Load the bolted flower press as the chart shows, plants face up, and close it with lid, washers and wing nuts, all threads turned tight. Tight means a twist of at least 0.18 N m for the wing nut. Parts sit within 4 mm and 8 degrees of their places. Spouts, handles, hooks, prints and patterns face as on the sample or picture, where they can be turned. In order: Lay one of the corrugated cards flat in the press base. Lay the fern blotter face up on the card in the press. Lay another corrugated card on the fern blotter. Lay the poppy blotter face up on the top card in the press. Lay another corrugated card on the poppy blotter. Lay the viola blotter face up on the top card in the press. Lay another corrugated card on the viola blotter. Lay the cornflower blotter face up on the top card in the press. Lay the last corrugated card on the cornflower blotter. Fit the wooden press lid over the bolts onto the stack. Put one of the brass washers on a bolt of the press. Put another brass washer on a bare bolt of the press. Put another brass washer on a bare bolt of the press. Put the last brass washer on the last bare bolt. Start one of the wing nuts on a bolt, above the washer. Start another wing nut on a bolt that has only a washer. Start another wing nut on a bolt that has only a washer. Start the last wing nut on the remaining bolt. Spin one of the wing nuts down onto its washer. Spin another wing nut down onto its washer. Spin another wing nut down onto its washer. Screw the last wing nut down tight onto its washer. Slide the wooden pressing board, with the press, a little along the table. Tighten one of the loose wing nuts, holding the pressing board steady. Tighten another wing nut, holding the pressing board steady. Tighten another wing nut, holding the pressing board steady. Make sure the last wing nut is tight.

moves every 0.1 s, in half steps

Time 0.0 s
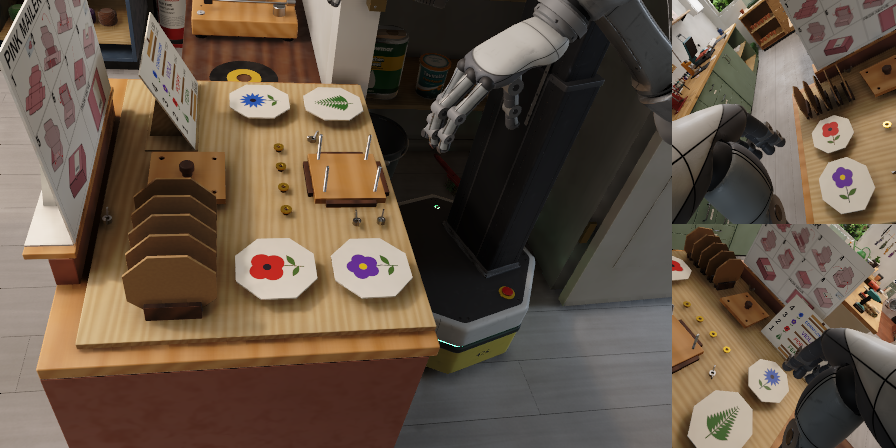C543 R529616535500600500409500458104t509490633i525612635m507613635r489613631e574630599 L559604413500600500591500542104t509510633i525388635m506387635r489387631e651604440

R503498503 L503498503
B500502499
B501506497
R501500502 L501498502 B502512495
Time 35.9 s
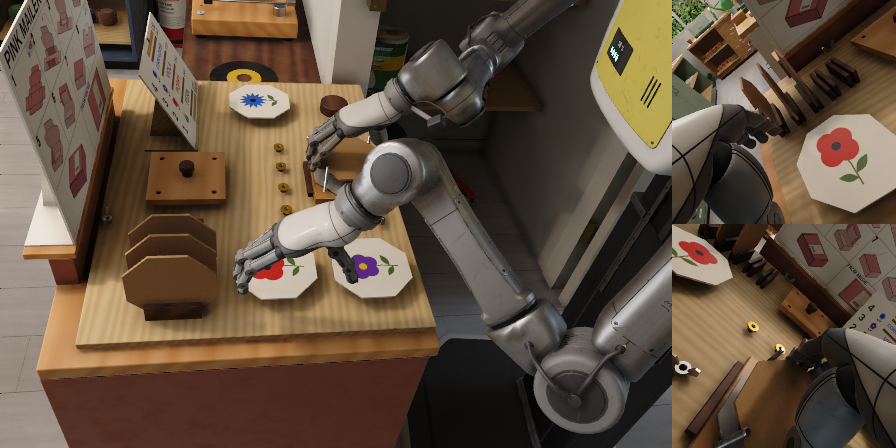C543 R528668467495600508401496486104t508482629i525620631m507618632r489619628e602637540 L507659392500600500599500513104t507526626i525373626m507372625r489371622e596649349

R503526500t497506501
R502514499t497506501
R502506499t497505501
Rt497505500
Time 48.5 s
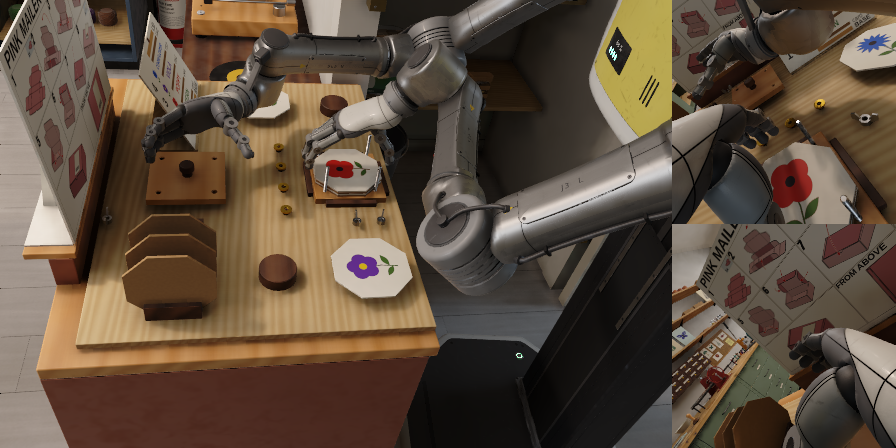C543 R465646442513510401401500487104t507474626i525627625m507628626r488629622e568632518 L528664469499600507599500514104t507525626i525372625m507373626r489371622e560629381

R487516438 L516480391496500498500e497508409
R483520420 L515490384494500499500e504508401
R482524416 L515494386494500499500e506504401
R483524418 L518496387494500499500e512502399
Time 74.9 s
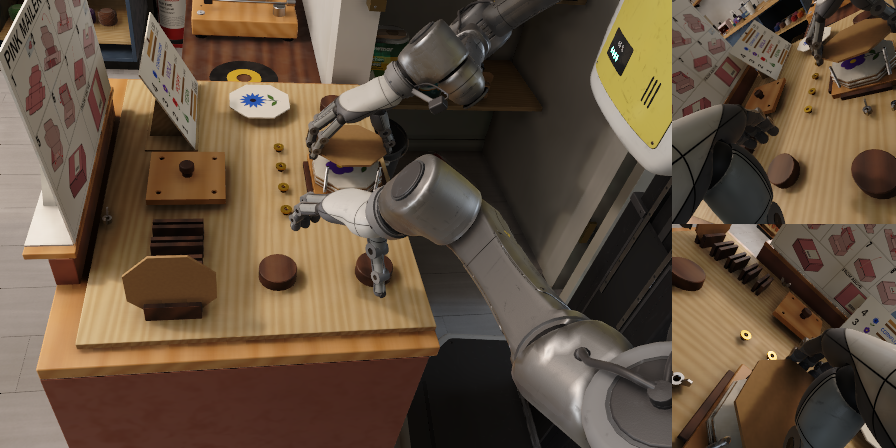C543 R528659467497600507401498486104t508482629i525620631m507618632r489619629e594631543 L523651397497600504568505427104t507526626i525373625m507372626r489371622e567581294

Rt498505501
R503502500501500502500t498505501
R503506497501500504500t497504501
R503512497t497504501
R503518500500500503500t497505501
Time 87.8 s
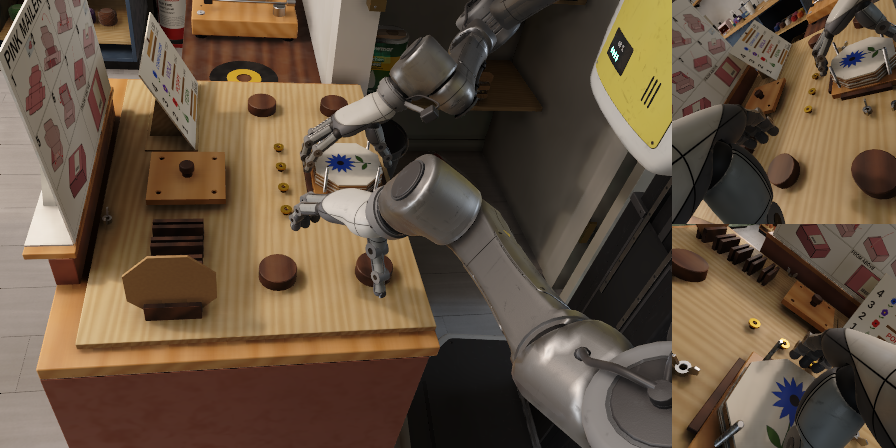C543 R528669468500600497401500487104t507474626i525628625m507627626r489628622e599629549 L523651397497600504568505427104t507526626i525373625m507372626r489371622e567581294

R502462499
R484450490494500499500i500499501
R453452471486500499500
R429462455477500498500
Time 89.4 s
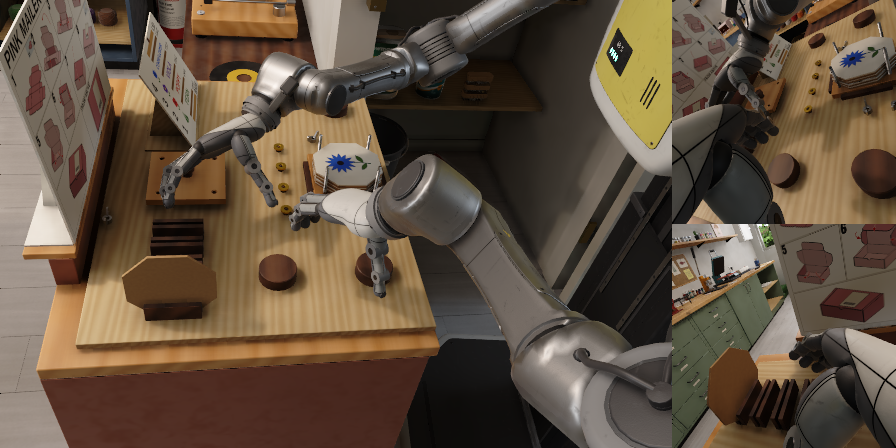C543 R475653417512556418401500486104t507474626i525627626m507628626r489628621e566632514 L523651396497600503568505427104t507526626i525373625m507372626r489371622e567581294

R451512429446504495500
R454512435452504496500e458486428
R458516431458504496500e465494399
R467518426463504497500e475496376
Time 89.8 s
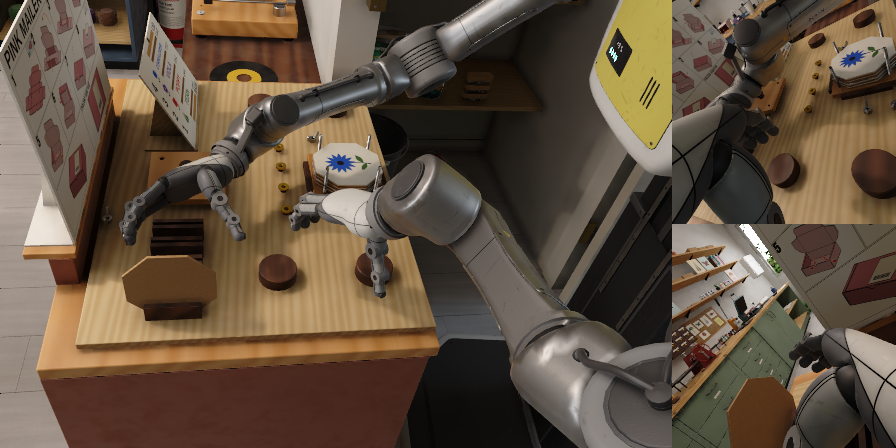C543 R465654401513522403401500487104t507474626i525627626m507628626r489628621e558630498 L523651397497600503568504427104t507526626i525373625m507372626r489371622e567581294

R486516439477502498500
R501512457490502498500
R504506483497502500500
hold
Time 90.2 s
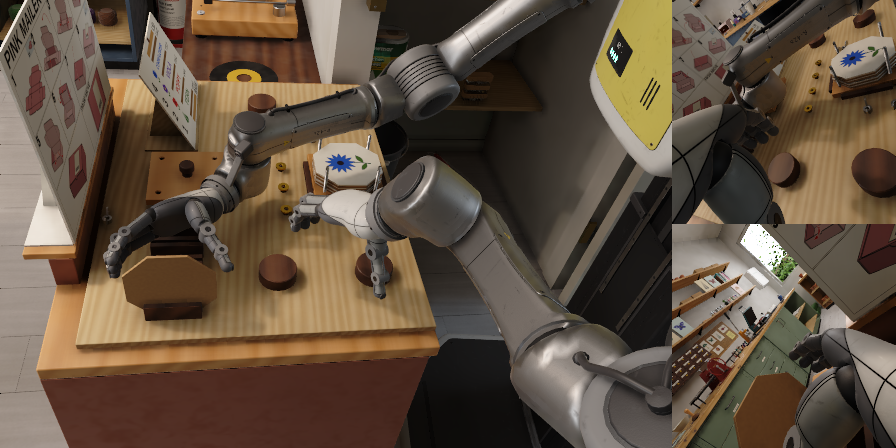C543 R463657390512510401401500488104t507474626i525627626m507628626r489628621e557630483 L523651396497600504568505427104t507526626i525373625m507372626r489371622e567581294

hold
hold
hold
hold
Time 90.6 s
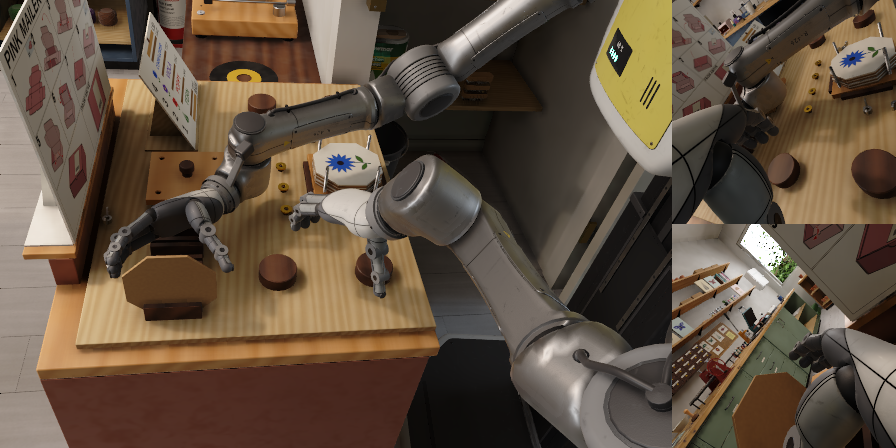C543 R463657390512510401401500488104t507474626i525627626m507628626r489628621e557630483 L523651396497600504568505427104t507526626i525373625m507372626r489371622e567581294

hold
R503494503
hold
R503496503
hold
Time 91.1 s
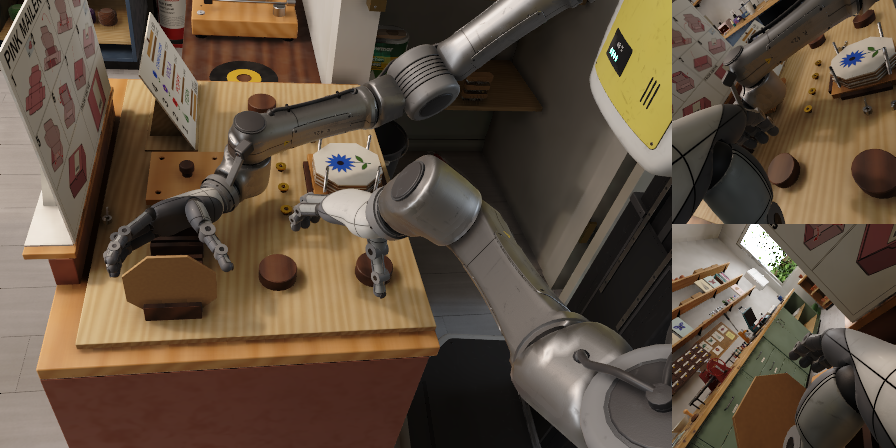C543 R463657391512510401401500488104t507474626i525627626m507628626r489628621e557630483 L523651396497600504568505427104t507526626i525373625m507372626r489371622e567581294

hold
R505500493
R507506484
R506508479
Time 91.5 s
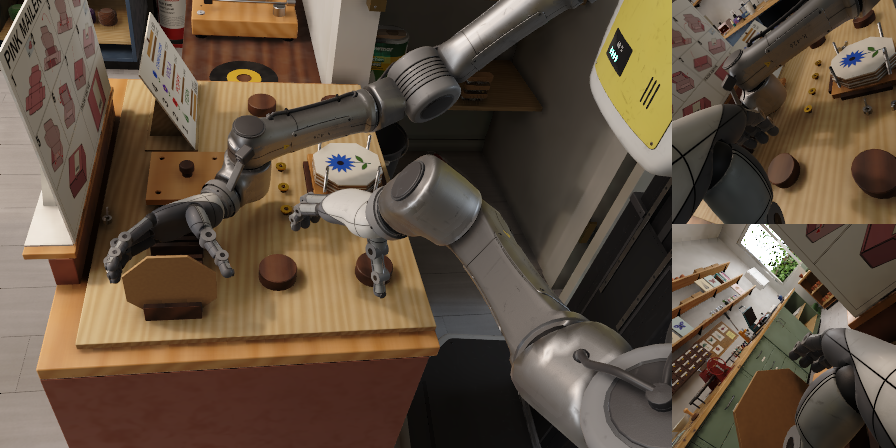C543 R463658388512510401401500488104t507474626i525627626m507628626r489628621e557630481 L523651396497600504568505427104t507526626i525373625m507372626r489371622e567581294

R506506479
R506506482
R505504488
hold
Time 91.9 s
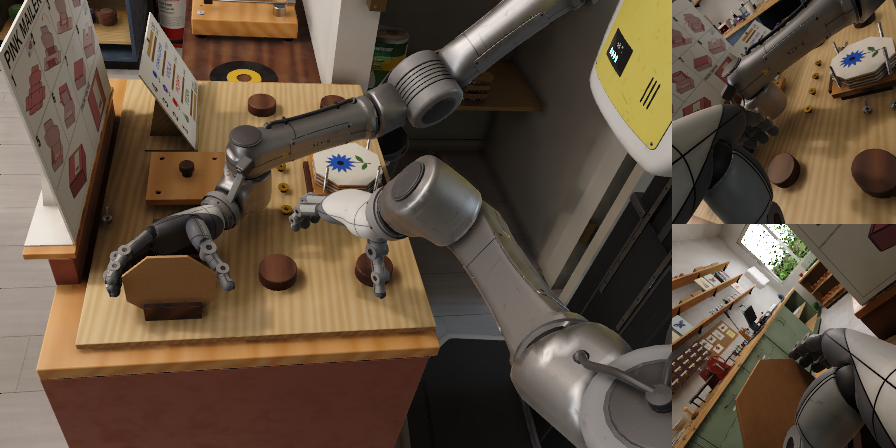C543 R464660384512510401401500488104t507474626i525627626m507628626r489628621e557629477 L523651396497600504568505427104t507526626i525373625m507372626r489371622e567581294

R503496500
hold
hold
L504478502
L503458497
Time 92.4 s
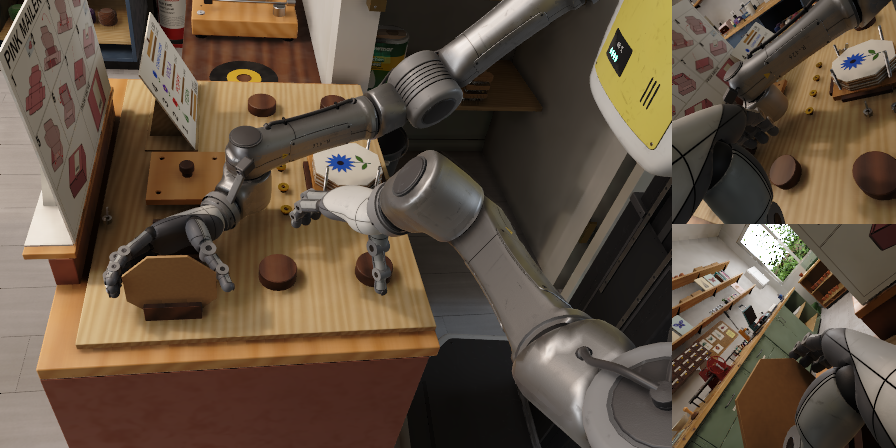C543 R464660384512510401401500488104t507474626i525627626m507628626r489628621e557629476 L523648396497600504568505427104t507526626i525373625m507372626r489371622e567580294

L503446485
L503446469
L503460466
L503478472
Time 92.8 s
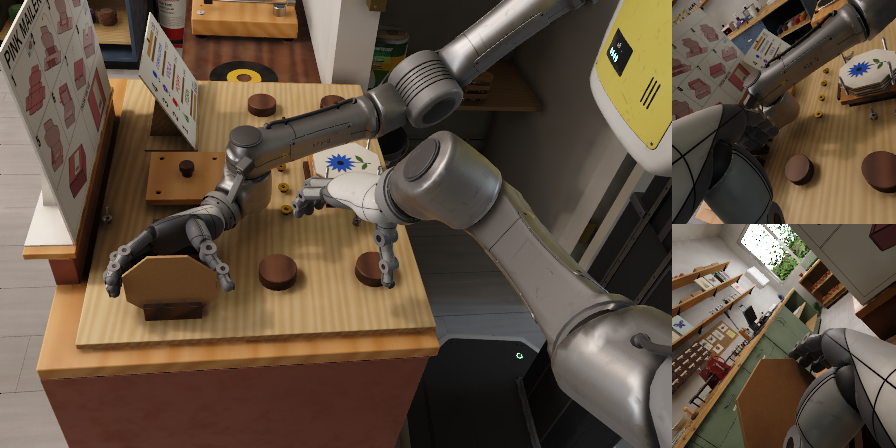C543 R464660384512510401401500488104t507474626i525627626m507628626r489628621e557629476 L524639390497600504568505427104t507526626i525373625m507372626r489371622e570570289

L503492485
hold
hold
Ri500498501m500498501r500499501
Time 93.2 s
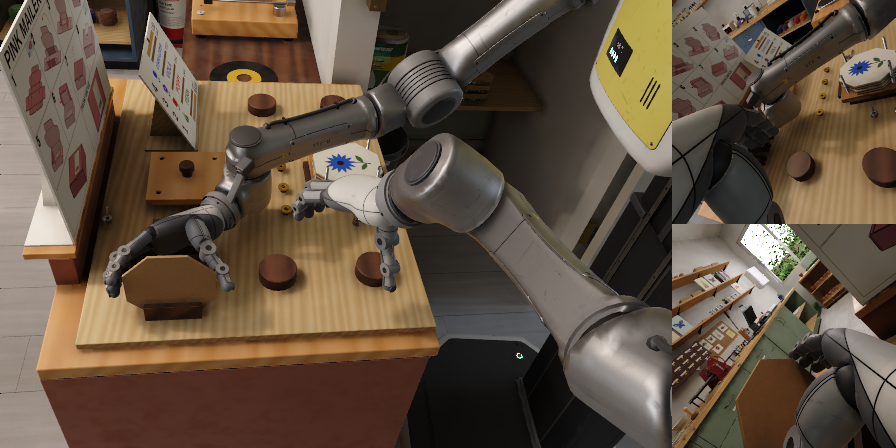C543 R464660384512510401401500488104t507474626i525627626m507628626r489628621e557629476 L524638389497600504568505427104t507526626i525373625m507372626r489371622e572568288

Rt501504501i500495504m500495504r500495504
Rt501508502r500492506
Rt501510504i500495503m500495503r500495504 L501498502
Rt500503501i500494503m500494503r500494503
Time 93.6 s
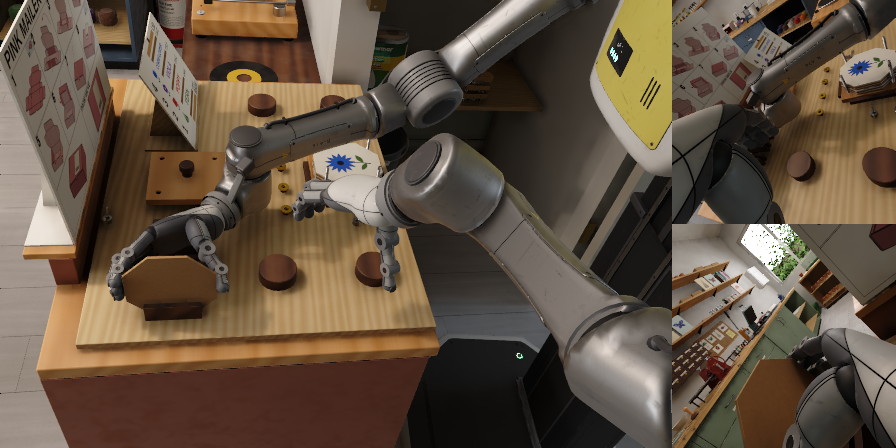C543 R464660384512510401401500488104t508481629i525622630m507622630r489622627e557629476 L524638389497600504568505427104t507526626i525373625m507372626r489371622e572568288

Rt499497499i500497501m500499500r500495503
Rt499501500i499496502m500500499r500495503
Rt500507502m500500499
Rt500508502
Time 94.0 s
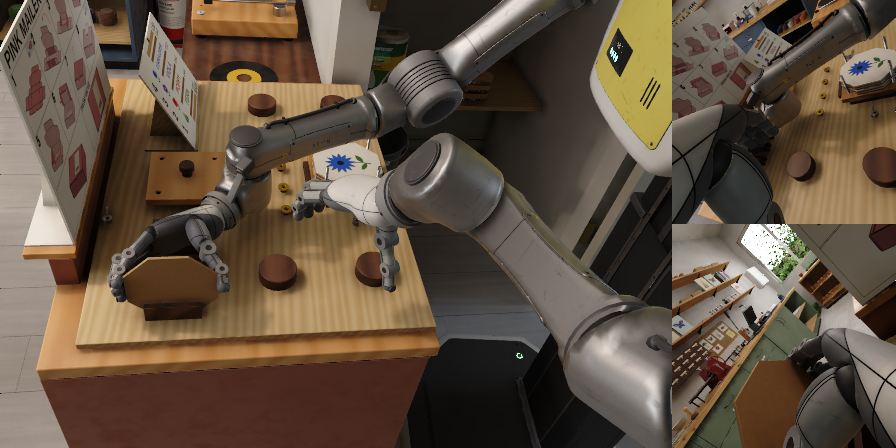C543 R464660384512510401401500488104t508481628i525620631m507620630r489618629e557629476 L523638389497600504568505427104t507526626i525373625m507372626r489371622e572568288

Rt500509502i500494502m500496502
R504494502t500507502r500496501
R503476503t499505502i500492503
R504452505t499505502i500493503m500498501
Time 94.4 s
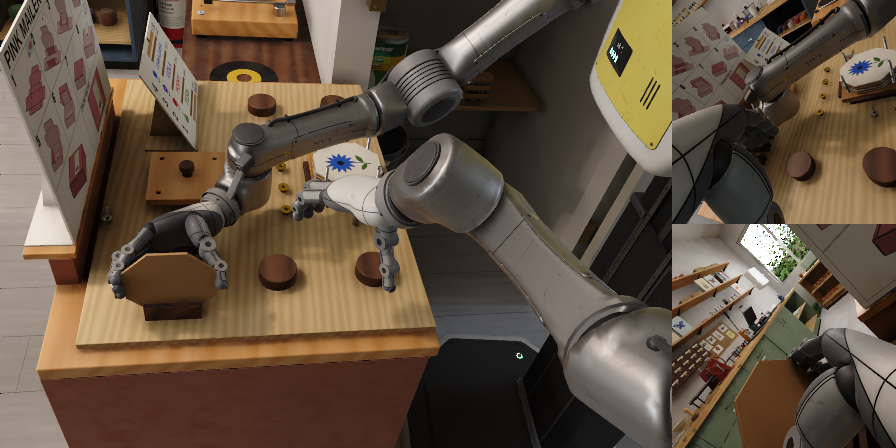C543 R464658384511510401401500489104t508482629i525620631m507618632r489618629e557629478 L523638389497600504568505427104t507526626i525373625m507372626r489371622e572568288

R510432512504500502500t499506502m500499501e485488572
R519426526508500501500t499507502r500497501e475474604
R537448542513498500500t499507502i500494502e500490597
R552472550517498502500t499507502e541528565
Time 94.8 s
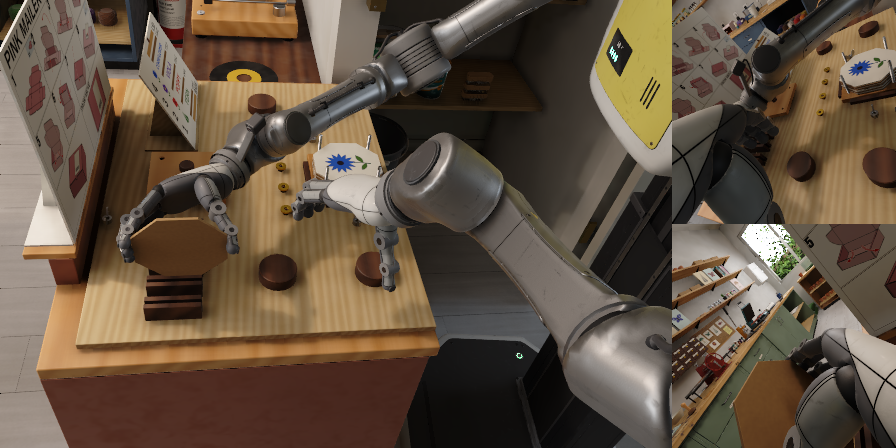C543 R468645391512519403401500488104t508482629i525620631m507618632r489618629e555627497 L523638389497600504568505427104t507526626i525373625m507372626r489371622e572568288

R560486557518500503500t499507502m500499500e564546546
R565490568521500503500t499507501e565540550
R566492580525500502500t499507501
R569494586530500501500t499507501
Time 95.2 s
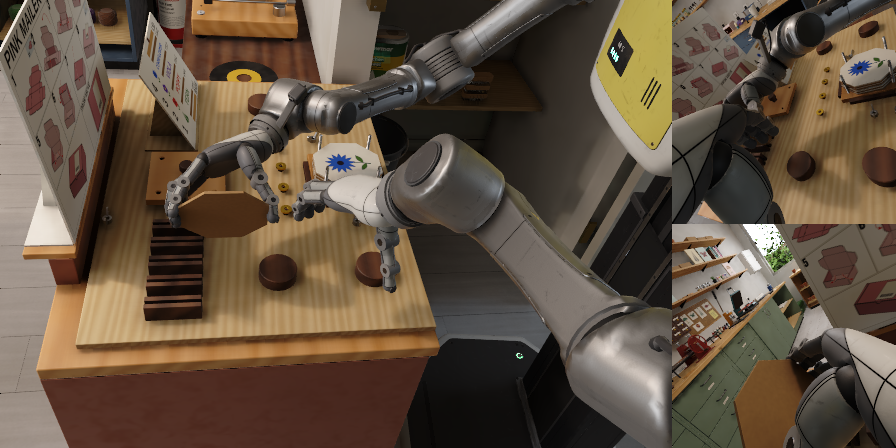C543 R480644404510535407401499488104t508483629i525621631m507618632r489619629e570636509 L524638388497600504568505427104t507526626i525373625m507372626r489371622e572568288

R567496584531500503500t499505501
R567498584534498503500t499505501
R569500583539498504500t499505501r500495501
R569504580544498503500t499505501
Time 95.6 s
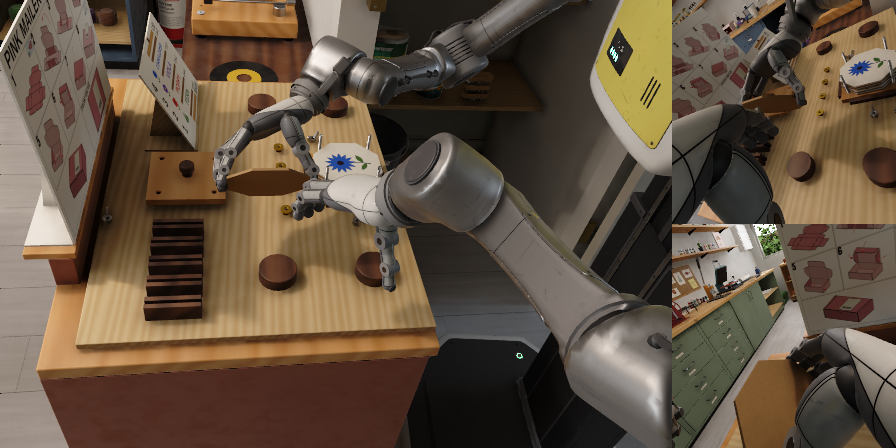C543 R496644425508561421401498489104t508483629i525621631m507619632r489619629e580637524 L524638389497600504568505427104t507526626i525373625m507372626r489371622e572568288

R569506580547498503500t499505501r500496501
R569508580551498505500t498505501
R568508579555500504500t498505501
R568512579558500504500t498505501
